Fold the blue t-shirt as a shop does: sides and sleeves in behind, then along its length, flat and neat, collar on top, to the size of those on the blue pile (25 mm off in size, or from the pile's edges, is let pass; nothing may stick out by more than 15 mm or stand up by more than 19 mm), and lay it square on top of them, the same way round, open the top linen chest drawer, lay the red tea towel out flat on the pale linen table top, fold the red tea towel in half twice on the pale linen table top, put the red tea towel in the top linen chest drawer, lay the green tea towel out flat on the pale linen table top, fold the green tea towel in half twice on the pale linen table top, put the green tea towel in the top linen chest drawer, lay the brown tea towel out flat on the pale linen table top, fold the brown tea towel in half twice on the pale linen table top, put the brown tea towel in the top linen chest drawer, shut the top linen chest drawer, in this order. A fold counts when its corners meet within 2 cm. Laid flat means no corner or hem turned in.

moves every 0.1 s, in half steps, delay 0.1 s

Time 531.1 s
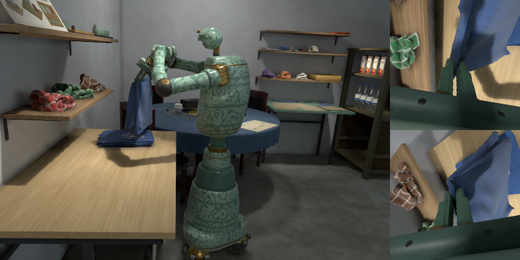C515 R427549740440579511578561486007e460522804 L417549683440579511578561486007e464547620

B495513492
B494516489
L501498499 B493519487
B492521486
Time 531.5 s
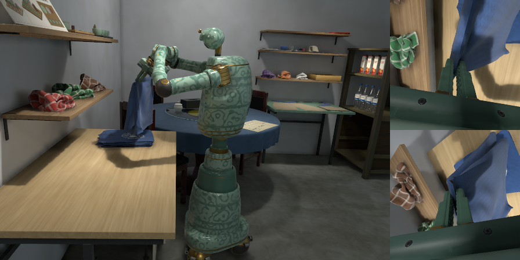C515 R430549737440579513577561484007e466522800 L418549681440579513577561484007e464547616

B491524484
B491527482
B490531480
B488533479
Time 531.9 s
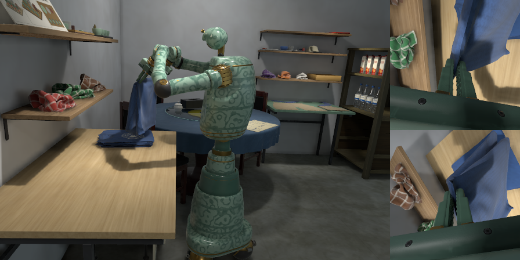C515 R436548732441579516576561480007e475522793 L421548676441579516576561480007e463547609

B487535477
B487538475
B486540474
B485542473
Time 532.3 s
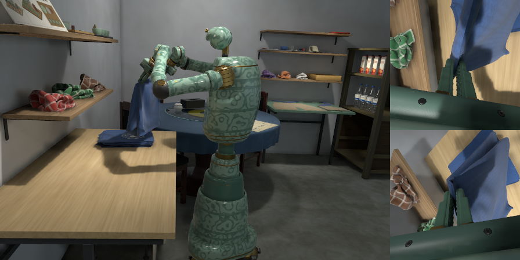C515 R444548724442579520575561474007e487522782 L425548669442579520575561474007e462547600

B485544471
B484546470
B483547469
B483548469
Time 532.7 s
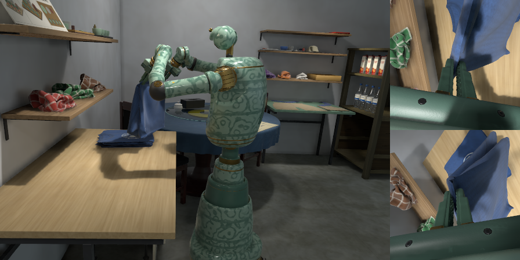C515 R452548713444579525572561468007e500522768 L429548661444579525572561468007e459547588

B483551467
B483551466
B482552466
B482553466
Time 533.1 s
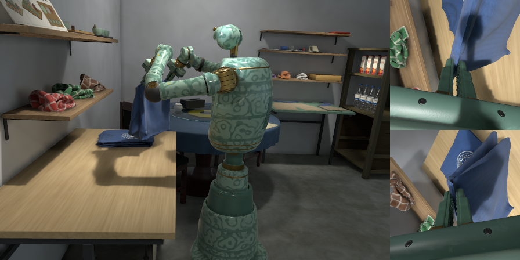C515 R460548701447579530569561461007e513522750 L432549651447579531569561461007e455547576

B482553465
B482554465
B481555465
B481554465
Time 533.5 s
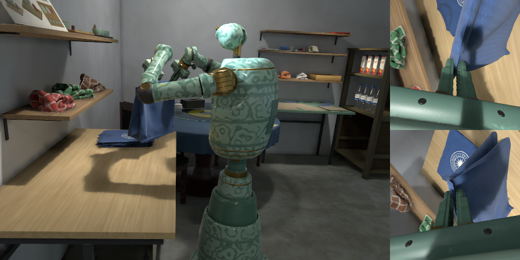C515 R468548687450579536564561454007e525522731 L434549640450579536564561454007e449547563

B482554464
B482554465
B482553465
B482552466
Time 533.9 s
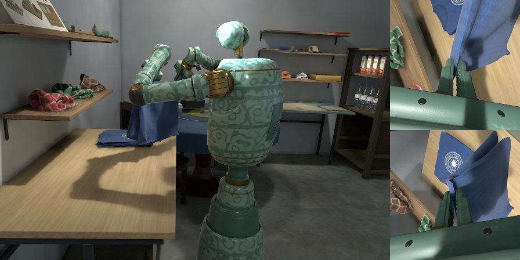C515 R473548672454579541559561448007e535522710 L435549629454579541559561448007e442547551

B482552466
B483549468
B484548469
B484546470
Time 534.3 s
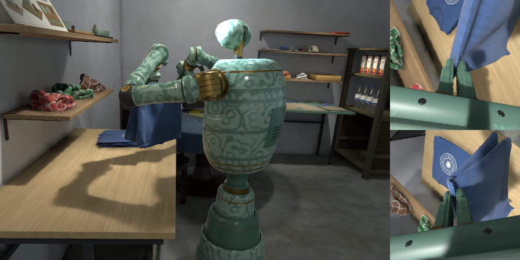C515 R478548658458579545554561442007e543522690 L435548619459579545554561442007e435547540

B484545471
B485544471
B486541473
B486540474
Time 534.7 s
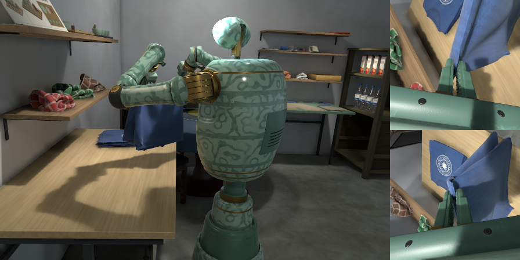C515 R480548646462579548548561438007e548522671 L434548610463579549549561438007e427547532

B487537476
B488534478
B488532479
B489529481
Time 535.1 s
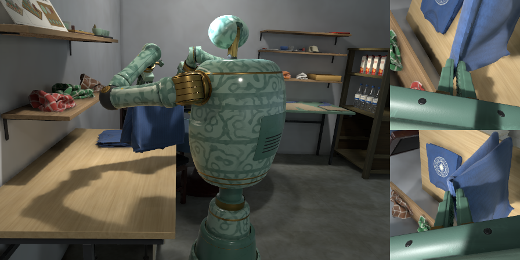C515 R481548635466579551544561435007e550522656 L433549603466579551544561435007e421547525

B491526483
B492524484
B492521486
B493518488
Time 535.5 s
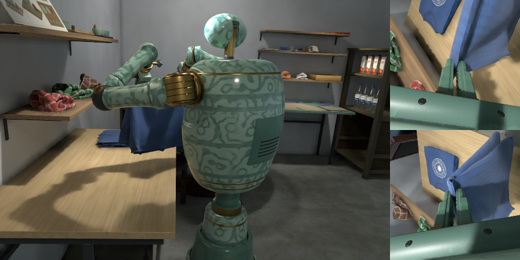C515 R481549628468579552541561433007e552522646 L432549598469579553541561433007e416547521

B495515491
B496512493
B497508494
B498505496
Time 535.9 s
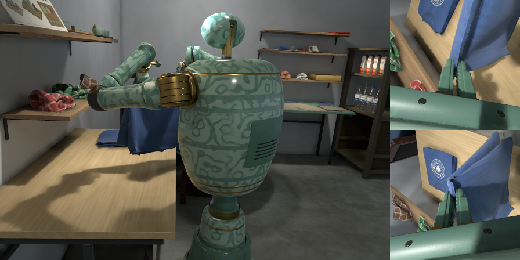C515 R481548625470579553539561432007e552522641 L431549596470579553540561432007e414547519

hold
hold
hold
hold
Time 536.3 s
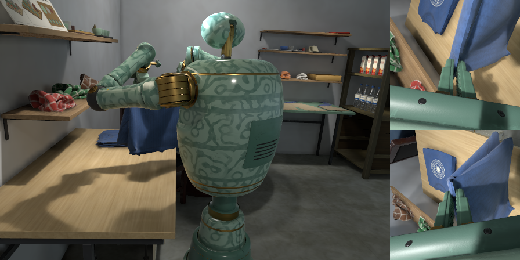C515 R482548624470579553539561431007e552522640 L431549596470579553539561431007e414547519

hold
R485500510500508500500 L478498526500508500500
R471500522500516500500 L455498554500518500500
R463502528500520500500 L444504565500520500500
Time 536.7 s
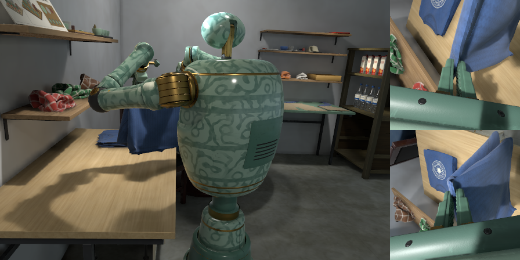C515 R479549627473579555536561429007e549522639 L427548601473579555535561429007e416550522

R463502528501520501500 L445504564501520501500
R467500524501520501500e471482487 L452504559501520501500e531520535
R469502523501520501500e470482485 L456504558501518501500
R469502523500518503500 L459504558503518503500
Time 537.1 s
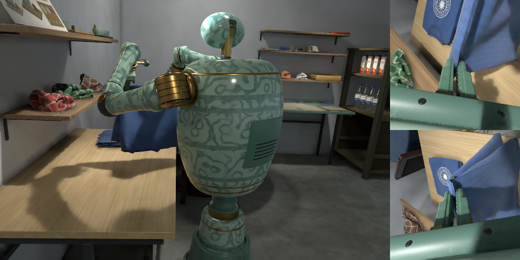C515 R471549632481579559525562425007e543519636 L416550614481580557525560424007e422554529

R472506523499516501500 L462504558503518503500
R475506523500516500500 L466504556503516503500
R478506520501516501500 L472506553501514501500
R479510522501514501500 L473510554503516500500
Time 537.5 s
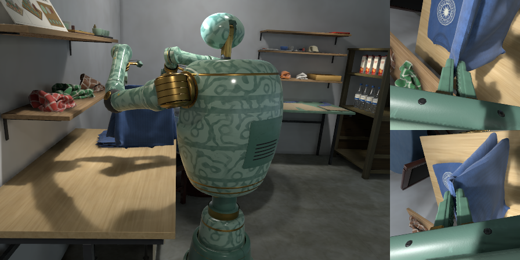C515 R465551638489579560515561423007e537519634 L408551626488580559516561422007e426549536

R479518525501514501500 L476516557503516500500
R479526527501516501500 L477524559503516503500
R482532525500514500500 L480530556503514503500
R488534519500510500500 L484532543501510501500
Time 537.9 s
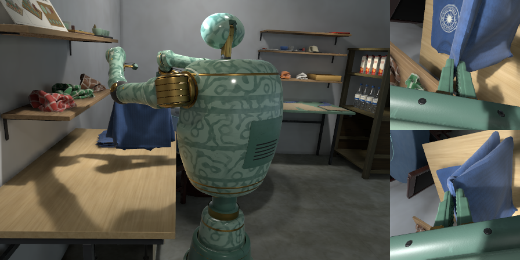C515 R461556643495579561507562421007e532522632 L403557638496579561506561421007e431541543

R492534512500508503500 L488532527501506501500
R497534500e493530499 L496532510
R500532489 L500532494
R501532479500500500500 L499532480
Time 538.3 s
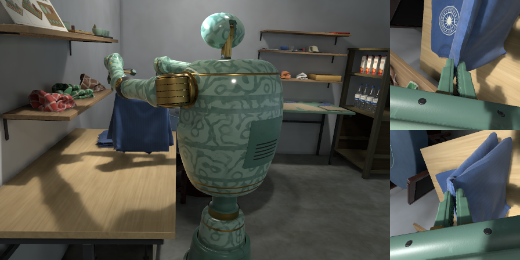C515 R460564644497579561504561421007e531528631 L402564641497579561504561421007e433541545

R502532474 L499532475
R502534469 L501534470
R503536467 L502536469
R503538467 L502538466500502500500
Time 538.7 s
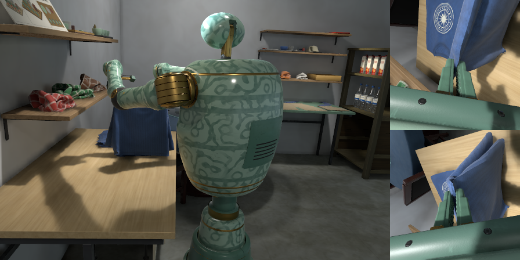C515 R460572638497579562504562421007e529531630 L402572636497579561504562421006e429552539

R502538466 L502538466
R503540462497500500500 L502540463497500500500
R505542457496500499500 L502542460
R504544455494500500500 L502544455496500499500
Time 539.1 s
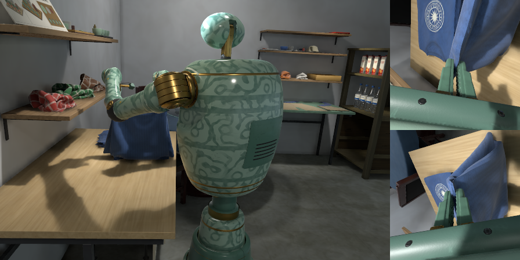C515 R461580630497580561504561421007e527534629 L403580628497580561504561421006e427562531

R503544453494500500500e488528489 L502544452494502500500
R502544452494500500500 L503544453493502499500
R503546450493500499500 L503546453493500499500
R504546449493500499500 L502548449493500499500
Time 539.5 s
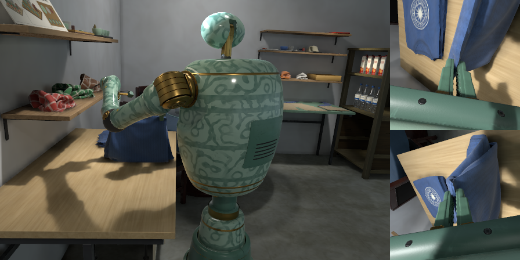C515 R461590621497582557504557418007e524540626 L403590618497582557504557418006e426570522

R503544448492500500500 L502546449493500499500
R503546450492500500500 L502546449492500500500
R503546450493500499500 L503546450492500500500
R504544452493502499500 L503546453493500499500
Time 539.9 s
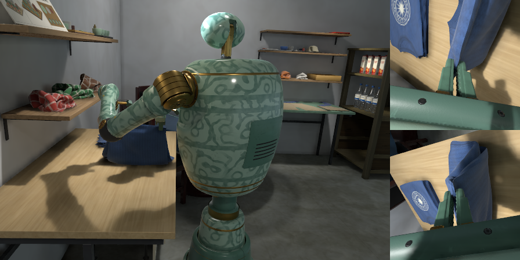C515 R462600610498585553504553415007e521545623 L403600607497585553504553415006e425576513

R503544450493500502500 L503546453493502499500
R503544453493500502500 L503544453494502500500
R503546453493500499500e491538478 L503546453494500500500
R503546453493500499500e491540478 L500546453493500499500
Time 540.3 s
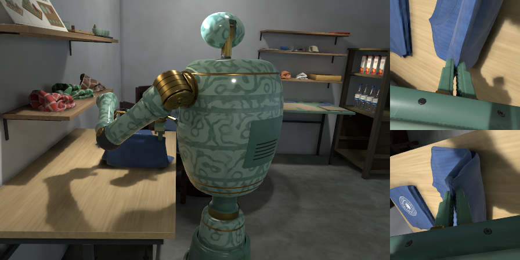C515 R462610600498587549504549413007e519551618 L404610597498587549504549413006e425581504

R502548452492500500500e492538476 L500548453492500500500
R503548453492500500500e494536475 L502548452492500500500
R504546452493500502500 L504548452493500499500
R504546452493500502500e496542472 L503548453493500499500
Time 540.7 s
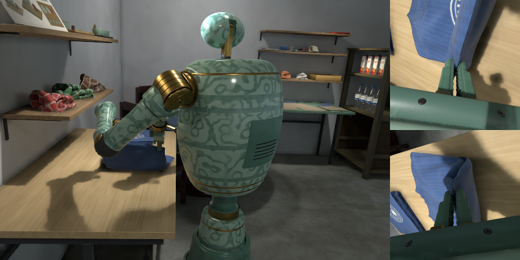C515 R463621590498590544504544410007e517559613 L404620587498590544504544410006e426585495

R502546455493500499500e499548469 L502548455492500500500
R502546455493500499500 L502548455492500500500
R502544455493500502500 L502546455492500500500
R503540456493500502500 L502540458493500499500e512512470
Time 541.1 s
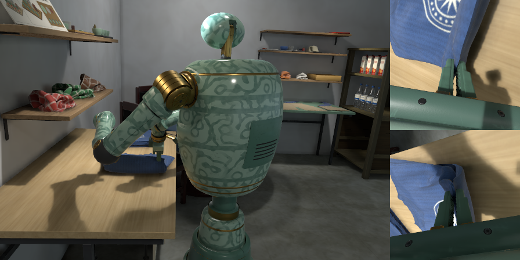C515 R463631580498592539504539408007e517568606 L405631578498592539504539408006e428588488

R503538459492500500500 L503538459493500499500
R503536462492500500500 L503536462493500499500
R502532466494500500500 L502532466493500502500
R502526469494500500500 L501528467493500502500
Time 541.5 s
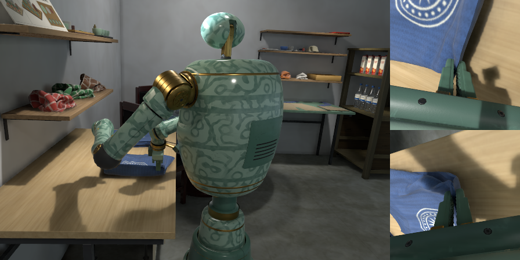C515 R463639572499594535504535406006e517573601 L405638570498594535505535406006e430589483

R503524470494500500500 L502524469494500500500
R501520473494498500500 L502520474496500499500
R501516476494498500500 L502518477496500499500
R502508486 L501510484497500500500
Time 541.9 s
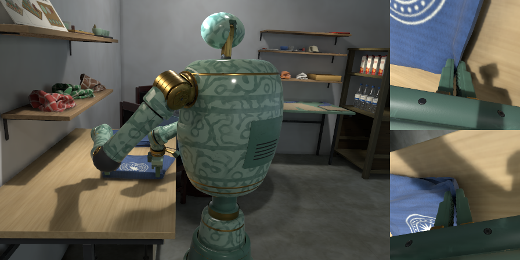C515 R464643566499595531505531405006e516576597 L405643564499595531505531405006e430590479

hold
R501500499
R500500500
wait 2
L500500500
